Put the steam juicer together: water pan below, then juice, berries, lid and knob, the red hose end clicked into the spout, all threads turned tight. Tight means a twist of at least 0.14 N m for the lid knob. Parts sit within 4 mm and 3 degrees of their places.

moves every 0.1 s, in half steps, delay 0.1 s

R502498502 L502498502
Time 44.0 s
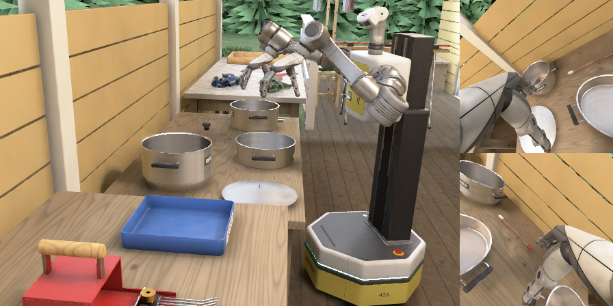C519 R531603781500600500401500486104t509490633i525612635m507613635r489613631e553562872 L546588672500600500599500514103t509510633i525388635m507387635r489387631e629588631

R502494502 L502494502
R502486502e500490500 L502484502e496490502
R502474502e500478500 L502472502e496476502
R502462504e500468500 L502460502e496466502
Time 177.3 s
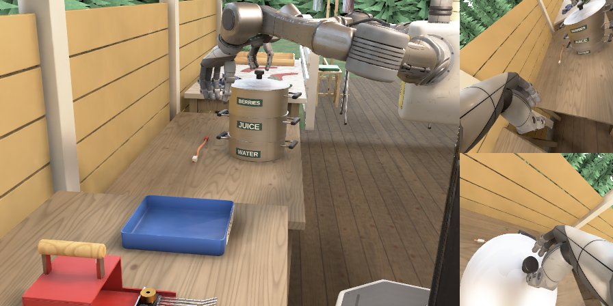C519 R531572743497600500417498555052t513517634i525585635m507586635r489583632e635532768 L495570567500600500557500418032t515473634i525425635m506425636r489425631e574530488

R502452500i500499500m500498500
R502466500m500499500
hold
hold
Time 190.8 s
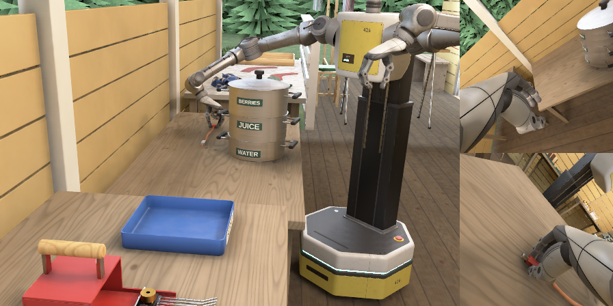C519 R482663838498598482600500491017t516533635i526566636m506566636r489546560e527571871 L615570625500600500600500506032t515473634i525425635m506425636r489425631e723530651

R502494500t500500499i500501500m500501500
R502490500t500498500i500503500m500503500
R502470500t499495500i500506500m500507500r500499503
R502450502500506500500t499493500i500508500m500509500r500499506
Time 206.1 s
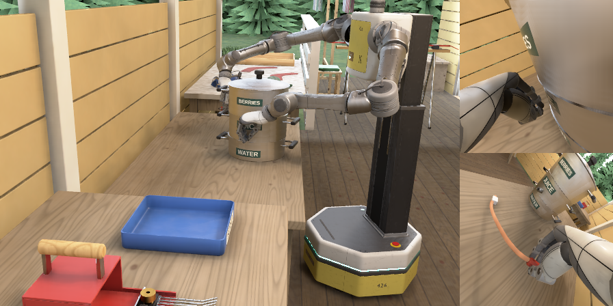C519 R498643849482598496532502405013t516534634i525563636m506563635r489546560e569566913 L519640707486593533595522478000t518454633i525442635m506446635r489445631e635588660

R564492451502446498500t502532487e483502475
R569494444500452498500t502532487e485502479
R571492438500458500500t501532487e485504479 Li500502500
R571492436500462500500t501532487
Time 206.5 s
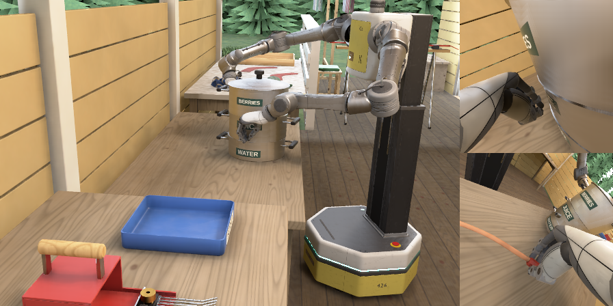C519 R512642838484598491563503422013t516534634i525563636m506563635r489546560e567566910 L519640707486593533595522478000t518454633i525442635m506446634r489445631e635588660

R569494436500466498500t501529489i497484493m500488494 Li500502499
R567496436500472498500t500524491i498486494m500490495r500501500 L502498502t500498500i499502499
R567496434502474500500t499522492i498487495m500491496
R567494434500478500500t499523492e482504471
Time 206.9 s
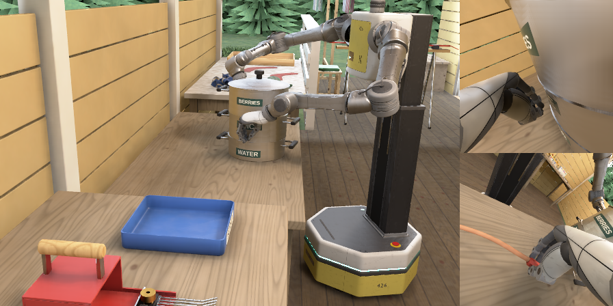C519 R526641824487598488579503439013t516533634i526563636m507564635r489547560e564568906 L519640707486593533595522478000t518454633i525443635m506446634r489445631e635588660

R567494434500482500500t499523492
R567494432500484500500t500524492i497486495m499490496 Lm500501500
R565496435500484500500t500523492i497487495m499491496
R565496433500484498500t500523492
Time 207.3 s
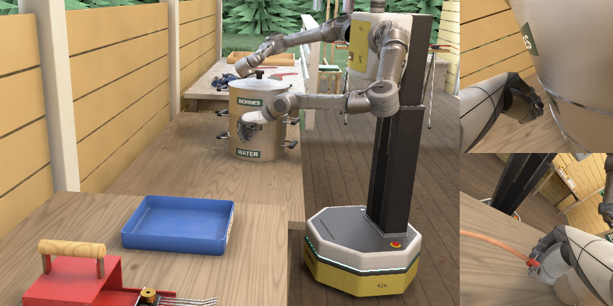C519 R540640810488598487587504451014t516533634i526562636m507563635r489547560e561569900 L519640707486593533595522478000t518454634i525442636m506446635r489445631e635588660

R561496433500486498500t500523492
R545496432498490500500t500523492
R523496433498492500500t500523492
R505496444t500523492e479504443
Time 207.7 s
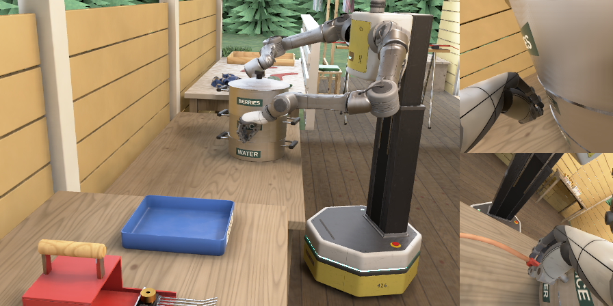C519 R551640796490598486591504459014t516533634i526563636m507564635r489547560e558573889 L519640707486593533595522478000t518454634i525442636m506446635r489445631e635588660

R494498458t500523492
R493498478t499523492
Rt499523492
Rt499523492
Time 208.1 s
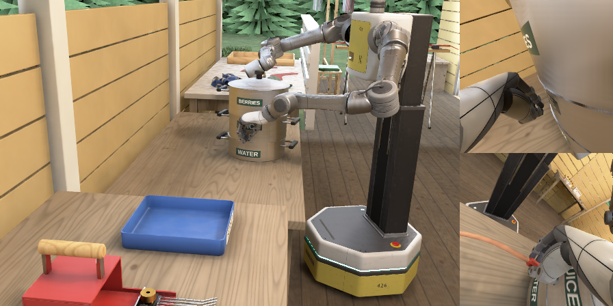C519 R550640788490598486592503460014t516533634i526563636m507564635r489547560e556572883 L519640707486593533595522478000t518454634i525442636m506446635r489445631e635588660

Rt499523492
Rt499523492
Rt499523492
Rt499523492
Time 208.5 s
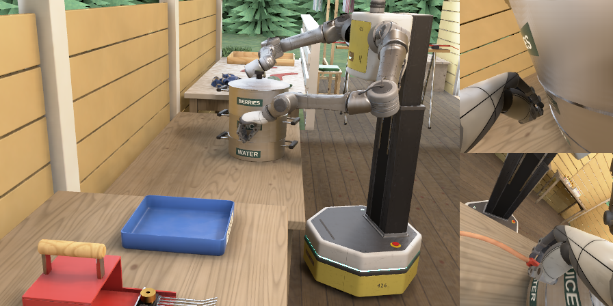C519 R550640788490598485592503460014t516533634i526563636m507564635r489547560e556572883 L519640707486593533595522478000t518454634i525442636m506446635r489445631e635588660

R502498504t499523492
Rt499523492
Rt499523492
Rt499523492
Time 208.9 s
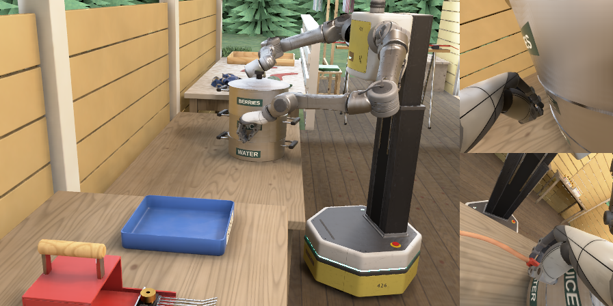C519 R550640788490598485592503460014t516533634i526563636m507564635r489547560e556572884 L519640707486593533595522478000t518454634i525442636m506446635r489445631e635588660

Rt499523492
R500498500t499523492 L502498506
R500496496500498496500t499523492 L505498510
R498496492500498494500t499523492 L507498514
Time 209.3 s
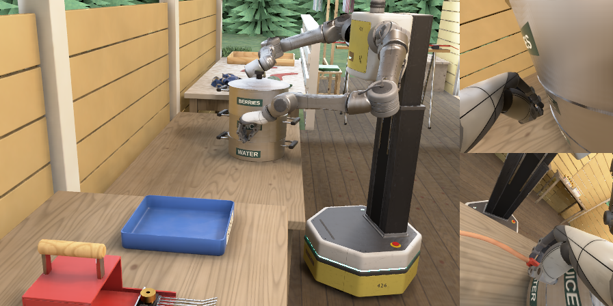C519 R550640788490598485592503460014t516533634i526563636m507564635r489547560e555573883 L520640707486593533595522478000t518454634i525442636m506446635r489445631e635588660

R498496492t499523492 L507498514
R500498494t499523492 L505496512
R500498496t499523492 L505496510
R498498494t499523492 L504498508
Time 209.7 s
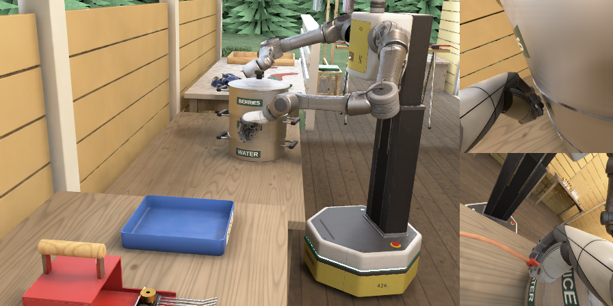C519 R549639786493599485592501461014t516533634i526563636m507564635r489547560e555573881 L520640709486593533595522478000t518454634i525442636m506446635r489445631e635589660

R498498494t499523492 L504498506
R498498492t499523492 L502498506
R498498492t499523492 L502498506
R498498492t500526490i497486494m499489495
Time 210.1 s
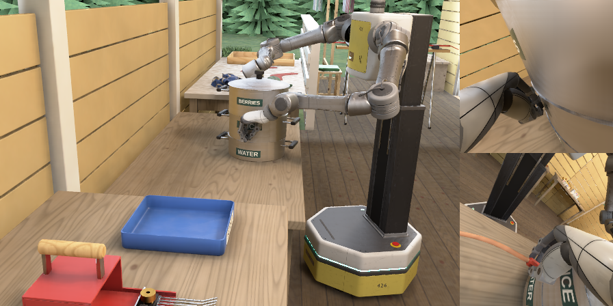C519 R548639785493599485592501461014t516533634i526563636m507563635r489547560e555573879 L521640710486593533595522478000t518454634i525443635m506446635r489445631e635590661

R500500494t500529489i497484494m499488494
Rt501532487i497483493m499486493 L502498504
Rt501532487
Rt501532487i496483493
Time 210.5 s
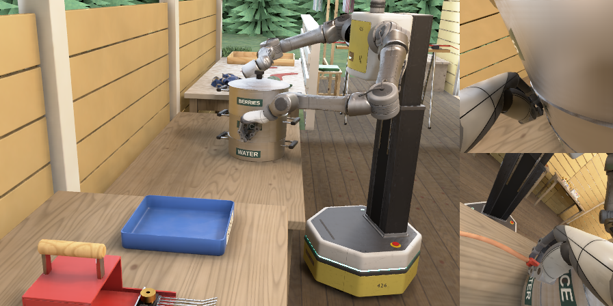C519 R548639784493599485592501461013t516533634i527562636m508563634r489547560e554573878 L521640710486593533595522478000t518454634i525443635m506446635r489445631e635590661

Rt501534485
R502498498t505550472i493474487m497478488r500499501
R500498496t508556463i492469483m497474484 L504498508
R500498494500500500500t508557462i492467482m496472483 L505498510
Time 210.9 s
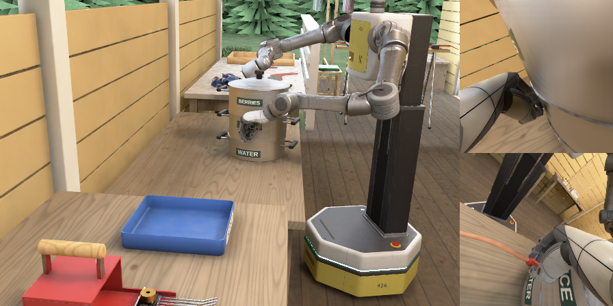C519 R548639784493599485592501461012t516534634i527562636m508563634r489547561e554573878 L521640711486593533595522478000t518454634i525443635m506446635r489445631e635590661

R500498494t508557462m497471483r500500499 L507498512
R500496492t508556462 L507498514
R498496492t508556462i492466481 L507498516
R497496490t508556462 L507500518
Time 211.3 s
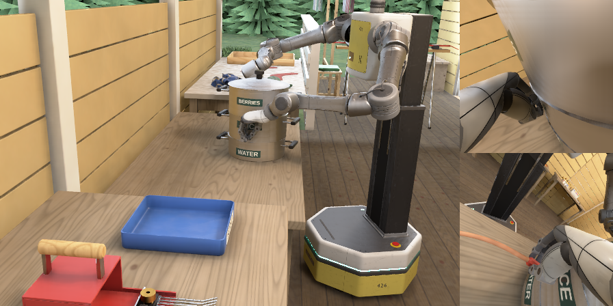C519 R548639783493599486592501461012t516535633i526563636m507563635r489546560e554573877 L521640711486594532595522479000t518454634i524442636m506446635r489445631e636591661

R497496490t508556462m497471482 L507500520
R495496488t510557462i492467482 L509500520
R495496488t510557462 L509500522
R495496488t510557462 L509500524
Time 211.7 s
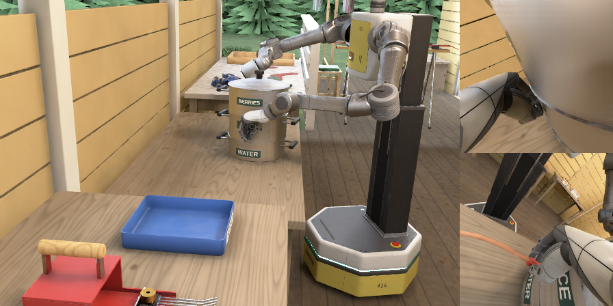C519 R547639782493599486592501461012t516535633i527563636m508563635r489546560e554573876 L521640711485594532595522479000t518454634i523442635m506446635r489445631e636591661

R495494488t510557462 L509500524
Rt510557462 L509500524
Rt510556462 L509500524
Rt510556462
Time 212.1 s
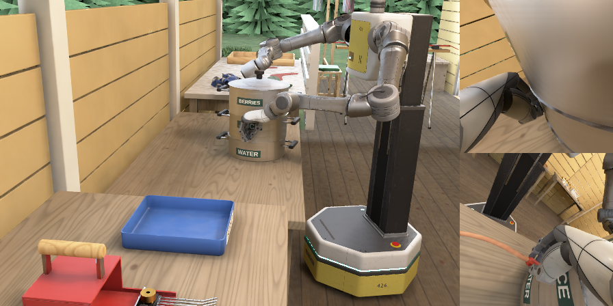C519 R547639782494599487592501461012t516535633i527563636m508563635r489546560e554573876 L521640712485594531595522480000t518454634i523442636m506446635r489445631e636592661

Rt510556462
Rt510556462
Rt510556462
Rt510556462
Rt510556462
Rt510556462 L507500522
R499496490t510556462 L505500514
R502496494t510556462 L502500508
R502498498t510556462 L502500502
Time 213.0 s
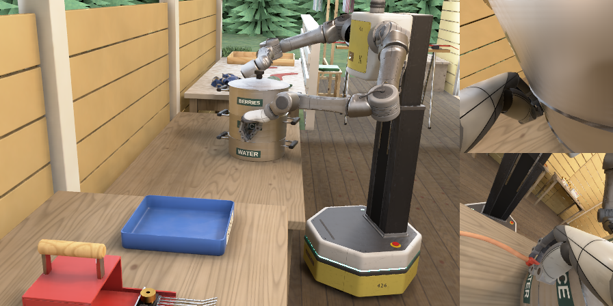C519 R547639782493599486592501461012t516535633i527563636m508563635r489546560e554573877 L521640711485594532595522479000t518454634i523442636m506446635r489445631e636591661

R502498500t510557462 L500498498
R502500502t510557462 L500498496
R504500504t510557462 L500498494
R504500506t509555465i493469483m497472483 L498498492
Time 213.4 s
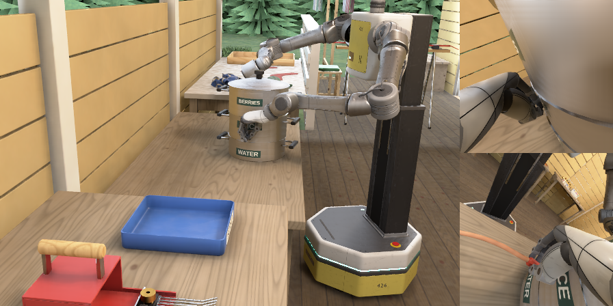C519 R548639782493599485592501461012t516534633i526562636m508563635r489546560e554573877 L521640710486593533595522478000t518454634i525442636m506446635r489445631e635590660

R504500506t507550471i494472486m497476486r500501499 L498498492
Rt507549472r500501500
Rt508553467i494469484m498473484
Rt510557461i493466481m497471481 L502496502
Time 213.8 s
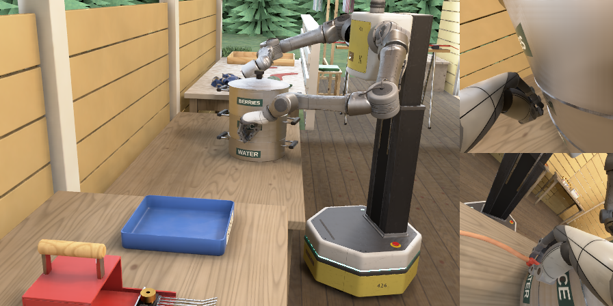C519 R548639782493599485592501461012t516534633i525563636m507563635r489547560e554573877 L520640709486593533595522478000t518454634i525442636m506446635r489445631e635589660

Rt510557461
Rt506544478i495475489m499479489 L502494498m501500500
Rt501514496i498493498m500493498 L501484482t499502500i500499499m500496500r500496500
R502498506t500499500i499500500m500501500 L500468462t498509501i500493500m500489501r500490500
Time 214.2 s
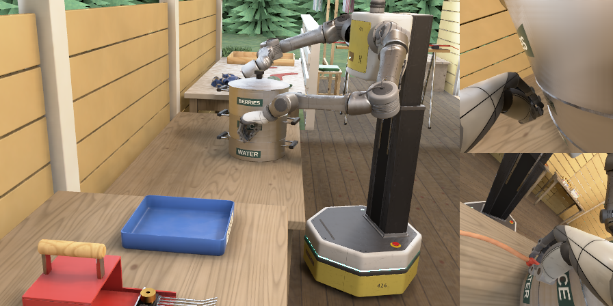C519 R548639782493599485592501461013t516533634i526563636m506563635r489547560e554573877 L520639707486593533595522478000t518454634i525442635m507446635r489444631e635588659

Ri499501500 L505446448t498513501i500490500m500486501r500489500e502438470
Rt500500499i499501499 L513428447i500491500r500491500
Rm500500499 L520410457i500495500m500495500r500495500
R502492504t500498499i500503499m500503499 L526402469
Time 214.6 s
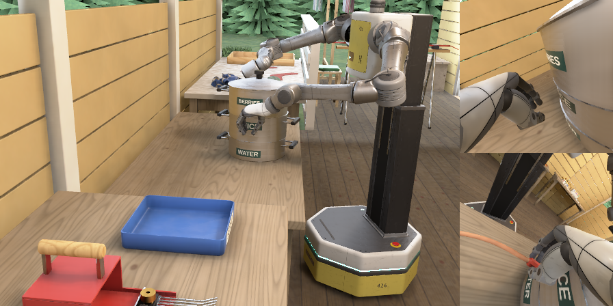C519 R548639783493599485592501461018t515531633i525565636m506565635r489547560e554573878 L522625696486593533595522479018t516467635i525432635m506432636r489432631e639574652

R505476510t499496500i500508500m500507500r500498504 L529400474
R509458518t499493501i500511500m500510501r500497507 L529402474
R514442529t499494501i500509500m500509501r500497507 L527410477
R518432539t499497501m500505500r500499506e500458542 L523420481
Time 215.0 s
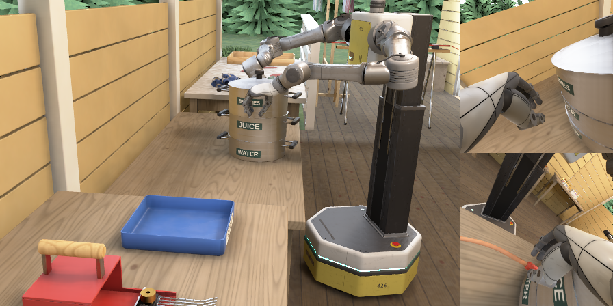C519 R549632786493599485592501461034t514525634i525576636m507575635r489544566e554569882 L528605690486593533595522478019t516467635i525431635m506431635r489431631e645559647

R523434551i500501500r500499504e505456552 L519434485
R525440561r500500503e511460558 L513448489
R527446567 L508472494
R528448569r500500501 L504488500
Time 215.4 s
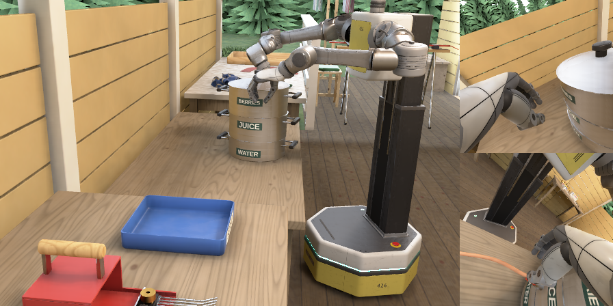C519 R554619798492599485592501461036t514524634i525577636m507577635r489544571e556560895 L531595688486593533595522478019t516467635i525431635m506431635r489431631e648552646

R529452567
R527454561 L502498502
R523462553
R518470541
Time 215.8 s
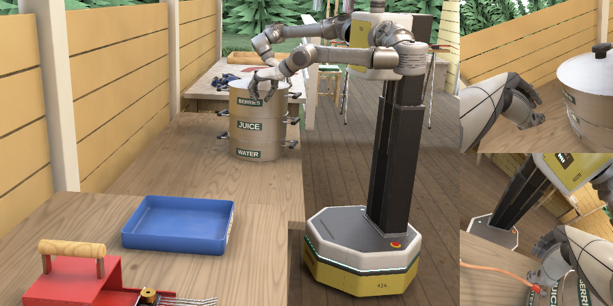C519 R559609810492599485592501461036t514524634i525577636m507577635r489543571e562553908 L531595688486593533595522478019t516467635i525431635m506431635r489431631e648551646

R511484523
hold
hold
hold
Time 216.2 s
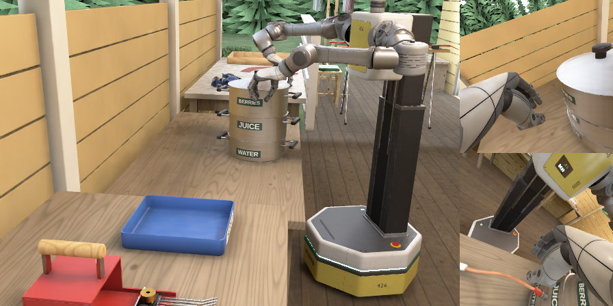C519 R560607813493599485592501461036t514524634i525577636m507577635r489543571e563552910 L531595688486593533595522478019t516467635i525431635m506431635r489431631e648552646

hold
hold
hold
hold
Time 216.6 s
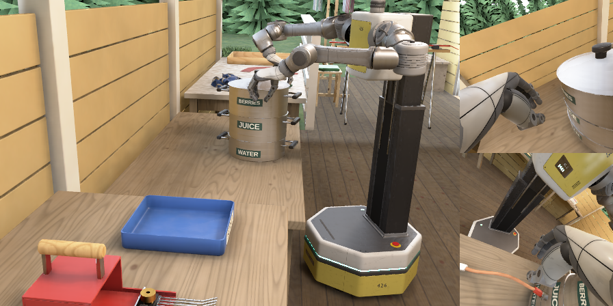C519 R560607813493599485592501461036t514524634i525577636m507577635r489543571e563552910 L531595688486593533595522478019t516467635i525431635m506431635r489431631e648551646

hold
hold
hold
hold
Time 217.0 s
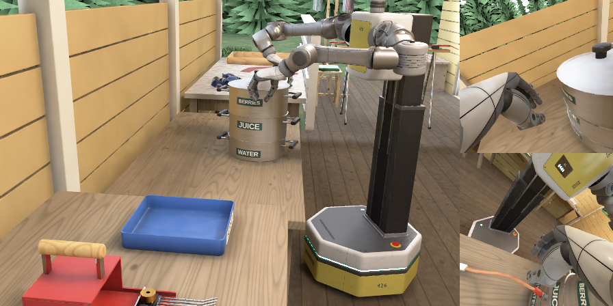C519 R560607813493599485592501461036t514524634i525577636m507577635r489543571e563552910 L531595688486593533595522478019t516467635i525431635m506431635r489431631e648551646

done
